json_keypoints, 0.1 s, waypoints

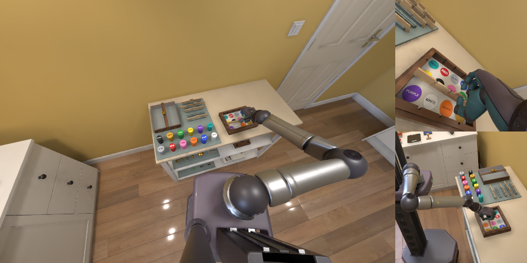R 589 -148 58, 15 -8 -98, 96 26 13, 8, tips 17 31 106, 18 64 108, 6 44 75, -10 40 66, -21 39 59. Base. Camera 10 155 813, 51 2 -86, 4 -100 0
{"arm": {"points": [571.0, -138.4, 175.9, 575.8, -151.6, 55.9, 602.9, -144.3, 59.5], "thumb": [17.2, 30.5, 106.4], "index": [18.2, 63.7, 108.1], "middle": [6.4, 43.9, 74.6], "ring": [-9.7, 40.1, 65.9], "little": [-21.4, 39.0, 59.3]}, "base": [0.0, 0.0, 0.000]}

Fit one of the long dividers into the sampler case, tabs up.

{"arm": {"points": [564.8, -128.1, 186.9, 568.4, -131.1, 66.6, 588.5, -125.8, 68.8], "thumb": [17.2, 35.5, 106.4], "index": [18.2, 57.6, 108.2], "middle": [6.3, 44.1, 74.7], "little": [-20.6, 39.0, 58.7]}, "base": [0.1, 0.2, 0.000]}
